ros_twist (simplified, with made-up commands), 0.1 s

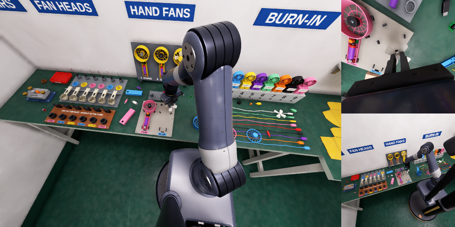R 438 210 91, 0 -1 -100, 70 -71 0, 14. Base. Camera 7 162 743, 49 6 -87, 11 -99 0

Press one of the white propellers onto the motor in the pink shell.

twist: {linear: {x: 0.032, y: 0.271, z: -0.002}, angular: {x: 0.00, y: 0.00, z: 0.00}}
gripper: {position: 0.009}
cmd_vel: {linear: {x: 0.000, y: 0.000}, angular: {z: 0.00}}
